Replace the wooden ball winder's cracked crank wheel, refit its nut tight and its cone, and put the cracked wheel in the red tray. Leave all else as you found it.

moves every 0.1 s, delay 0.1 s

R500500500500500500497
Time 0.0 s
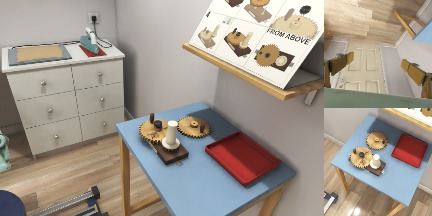C532 R425576294551575459577481561176e359398347

R504501503502502499500
R511502508505505497489
R521503515509508494500
R529504522513511492492
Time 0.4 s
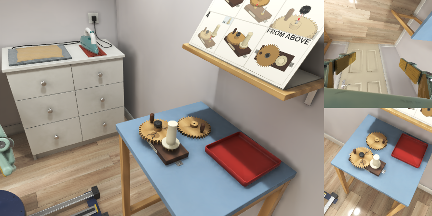C532 R429577297551576460579476556165e361398347

R533506527515514491500
R535507530516515491492
R535507532517515490500
R535507533518514490492
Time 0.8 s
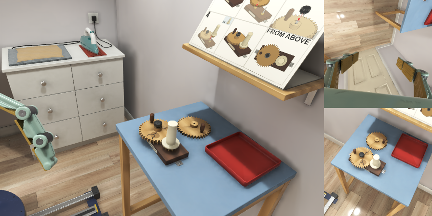C532 R443580309553577465585455529149e368400353

R534507535518514491500
R533506536518514492492
R531506538518515493500
R531507538519515493492
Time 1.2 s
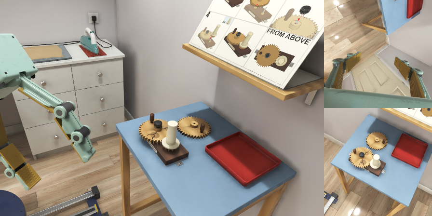C532 R457582324555579472581442495133e377403361

R530508540519515493500
R529507539518515494492
R528507542518515495500
R527508543518515495491
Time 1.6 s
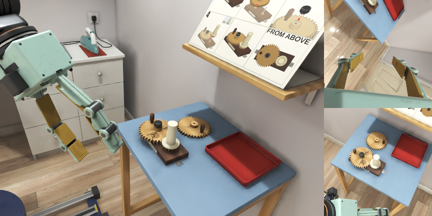C532 R470586341556581480570441459117e384406369

R525508544518515496500
R525507544518515496492
R524508545519516497500
R523509546518516497492
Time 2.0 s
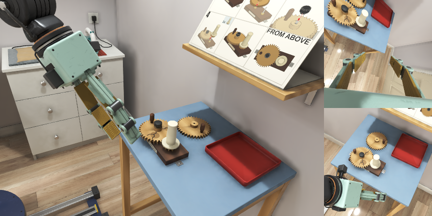C532 R481589361555582487553453429100e391409379

R521509548518516498500
R521509549518516498492
R519511549518516499500
R518511549517515499494
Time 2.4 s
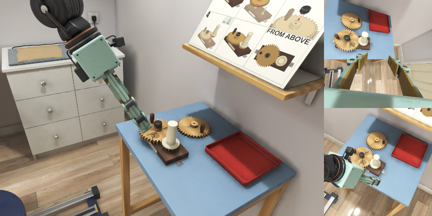C532 R490594382554584494530474408084e398413389

R517511547516515500500
R516513544515514500500
R514514534512510500500
R511513522508506500500
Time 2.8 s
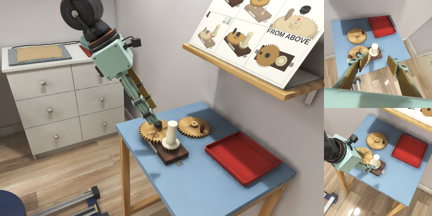C532 R498599401553585499507495400078e404419400

R506509511504503500500
R503503504502500499497
R500500500
hold
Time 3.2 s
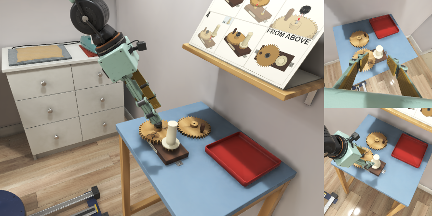C532 R500602406553585501503500400075e407422403

hold
R500500500500500500500
hold
hold
hold
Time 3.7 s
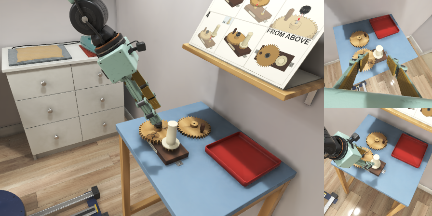C532 R500602406553585502503500400075e407422403

R505507500500500500497
R510514499500500500491
R514522498
R516524498500500500495
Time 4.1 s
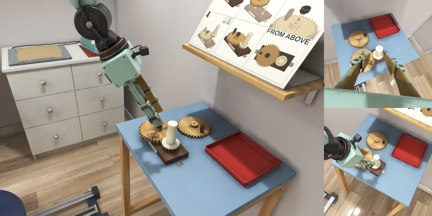C532 R503606405553585502503500400066e410425403

R516525499
R515523500500500499496
R513520500
R512519500500500499496
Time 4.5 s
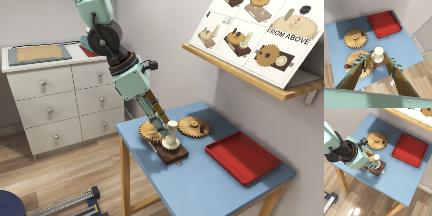C532 R509617405552585502503500400057e418435402

R511518501
R510517501500500499497
R510516500
R508514500
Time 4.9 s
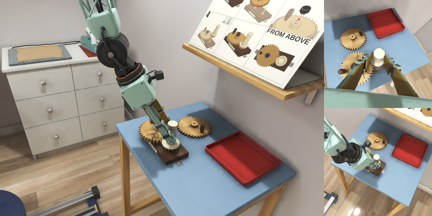C532 R515625405553585502503500400049e424443403

R505507500
hold
hold
R499500500500500500475
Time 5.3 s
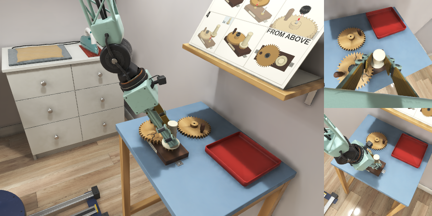C532 R516627405553585502503500400049e427446403

hold
hold
hold
hold
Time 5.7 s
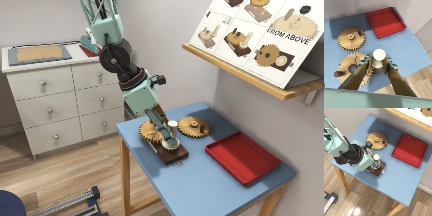C532 R516627405553585502503500400034e426446403

hold
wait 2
R500491500
R500481500
R500471500
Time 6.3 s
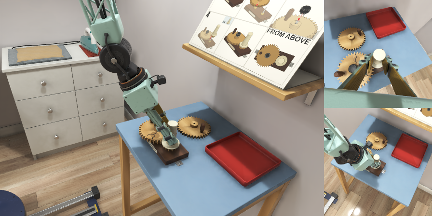C532 R516626405553585502503500400033e426445403

R501467500
R501471500
R500479500
R501490500
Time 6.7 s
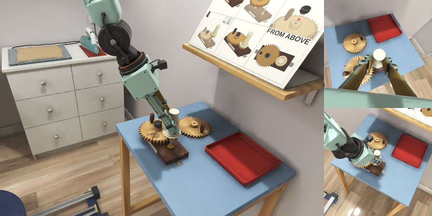C532 R516613405553585502503500400033e419436402

hold
hold
R500500500
R500499499
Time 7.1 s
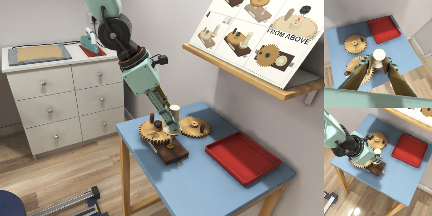C532 R516611405553585502503500400033e418434402

R502499491500502500500
R504500481500503500500
R506506470500504500500
R508513462500505500500
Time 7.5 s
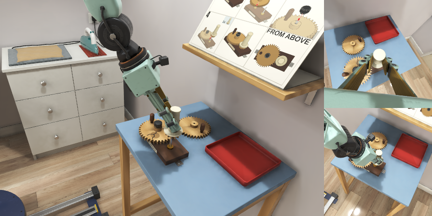C532 R517611401553585500500500400033e418434400

R509521458500505500500
R510525457500505499500
R509528458499505499500
R508529461499505499500
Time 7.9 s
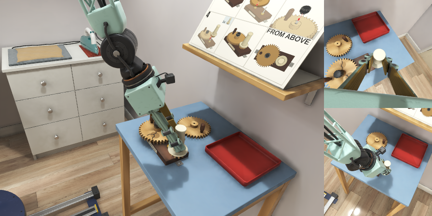C532 R521619384552585498494501400033e423442390

R505528472499504499500
R503526485499503499500
R501520494
R500514498
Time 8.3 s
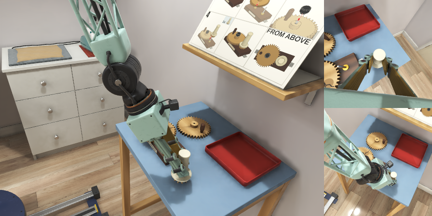C532 R524631372552585495488501401033e429453382

R499506500
hold
hold
hold
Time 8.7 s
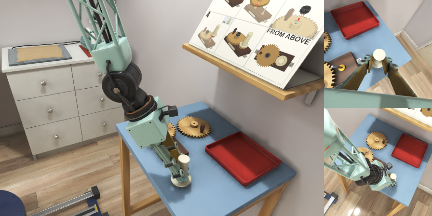C532 R524635371553585493488500401033e431455382

R500501500500500500522
hold
hold
hold
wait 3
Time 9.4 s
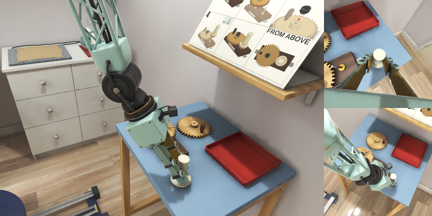C532 R524635371553585493488500401045e431456382

hold
hold
hold
R495492501
R489482502500500500506
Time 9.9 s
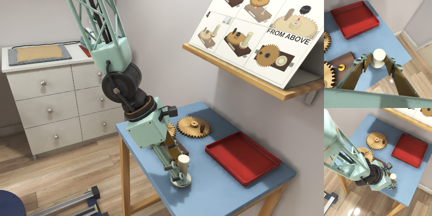C532 R524635371553585493488500401056e431456382

R482470502
R479464503501501501509
R476461508504505502500
R477464514508510503500
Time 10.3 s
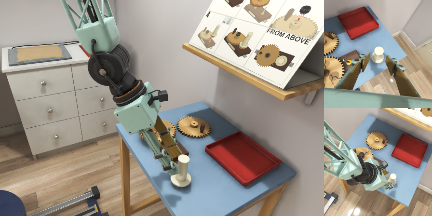C532 R515622372553585494486501401065e424444383

R484478519512518505500
R492492523515524507496
R497500527516526507500
R498501526516526507495
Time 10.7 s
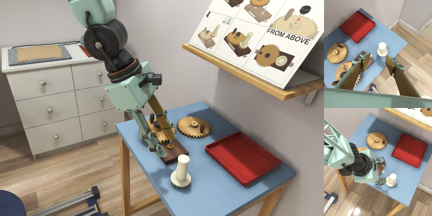C532 R509614381546589495458517411061e417433388

R499500522513523506500
R499501518510519505500
R500500517508517505500
R500500519508519506500
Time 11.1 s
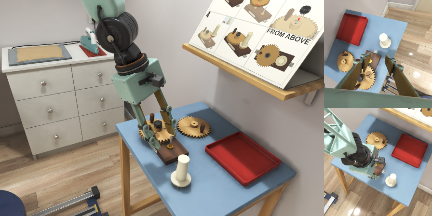C532 R508614389538593499430528434059e417434393

R499501521509522506500
R498502522509524506495
R498502523509527507500
R498502525509529507493
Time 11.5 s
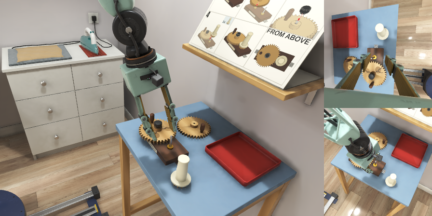C532 R507614398529596499410527466059e418435398

R498502525509529507500
R498502526508529507500
R498502526507530508500
R498502525506530508496
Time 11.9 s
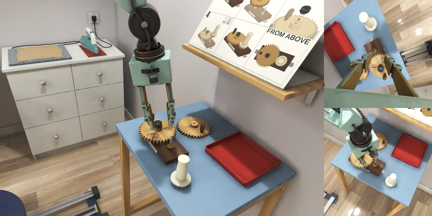C532 R506615410518598500402517513052e420437405

R498502525504530508500
R497502525503530508500
R498502524502528507500
R498502519501524506500
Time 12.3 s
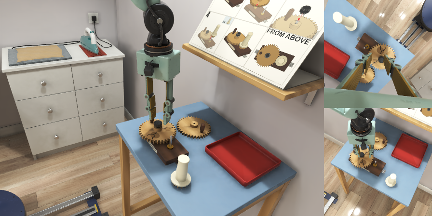C532 R505616421506600500417505556048e423442412

R499501514501518504500
R499501510501511503497
hold
hold
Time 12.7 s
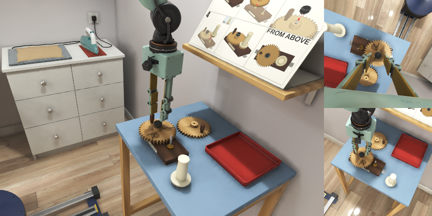C532 R505616426500600500433500574048e425445416

hold
hold
hold
hold
R500510500500498500497
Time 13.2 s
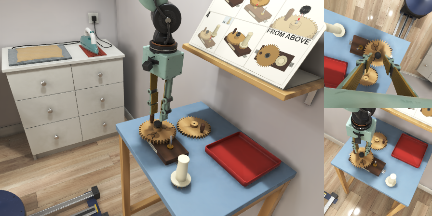C532 R505616426500600500433500574045e425446416

R501520500500496500495
R501524500500496500500
R500519500
R500510500
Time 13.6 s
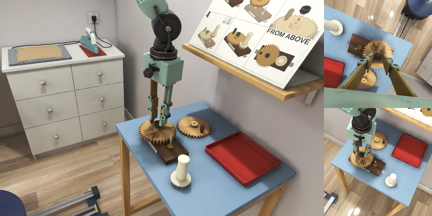C532 R505623426499600500430499571040e428450416

hold
hold
R500499500500500499481
hold
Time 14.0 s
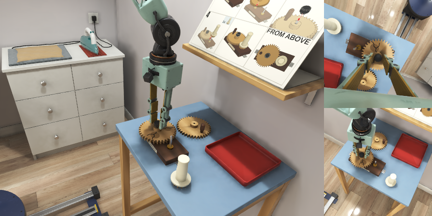C532 R505626426500600500429500571040e429452416

hold
hold
hold
hold
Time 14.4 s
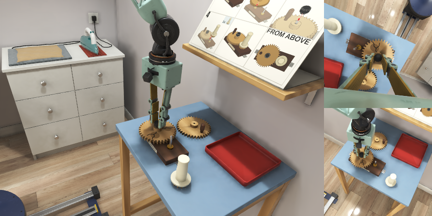C532 R505626426500600500429500571029e429451417

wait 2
R500501500500491500500
R500501500500481500500
R500500500500470500500
R500500500500463500500
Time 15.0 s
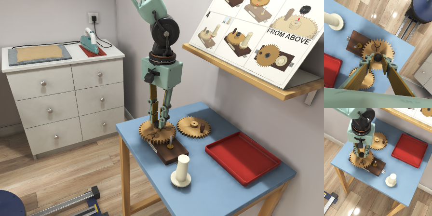C532 R505626426500600500421500561029e429451416

R500500500500461500500
R500500500500460500500
R500500500500460500500
R500500500500461500500
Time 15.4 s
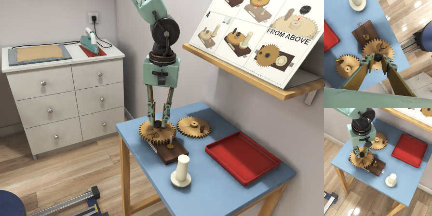C532 R505626426500600500400500507029e429451416

R500500500500461500500
R500500500500461500500
R500500500500461500500
R500500500500461500500
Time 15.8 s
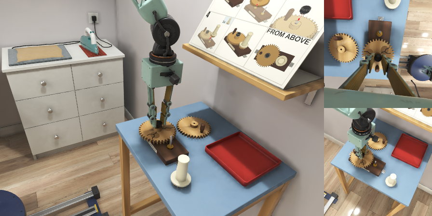C532 R505626426500600500414500449029e429452416

R500500500500461500500
R500500500500461500500
R500500500500461500500
R500500500500461500500
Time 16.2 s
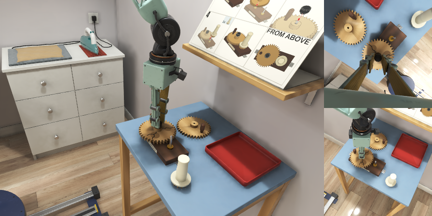C532 R505626426500600500458500409029e429452416

R500500500500461500500
R500500500500461500500
R500500500500461500500
R500500500500461500500
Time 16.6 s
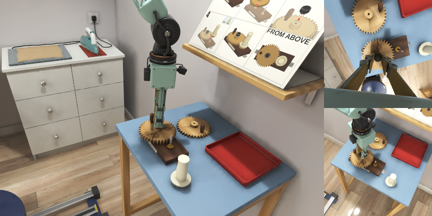C532 R505626426500600500516500401029e429452417

R500500500500461500500
R500500500500461500500
R500500500500461500500
R500500500500460500500
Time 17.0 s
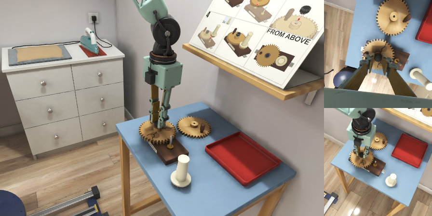C532 R505626426500600500569500428029e429452417

R500500500500460500500
R500500500501461500500
R500500500500461500500
R500500500500461500500
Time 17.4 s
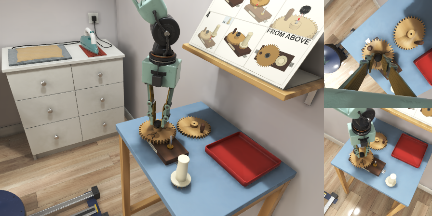C532 R505626426500600500598500480029e429451416

R500500500500461500500
R500500500500461500500
R500500500500461500500
R500500500500461500500
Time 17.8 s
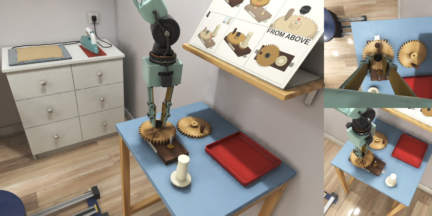C532 R505626426500600500592500539029e429451417

R500500500500461500500
R500500500500462500500
R500500500500469500500
R500500500500477500500
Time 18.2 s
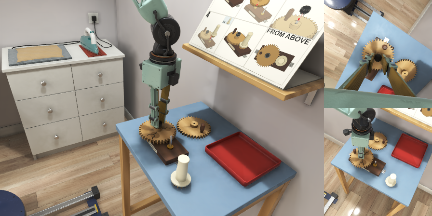C532 R505626426500600500554500584029e429451416

R500500500500487500500
hold
hold
R500500500500500500510
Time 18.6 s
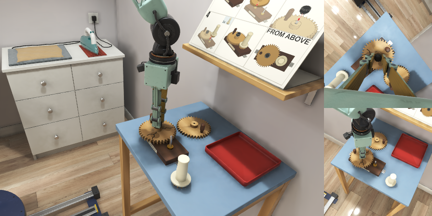C532 R505626426500600500534500594029e429451417

hold
hold
hold
R500500500500501500500
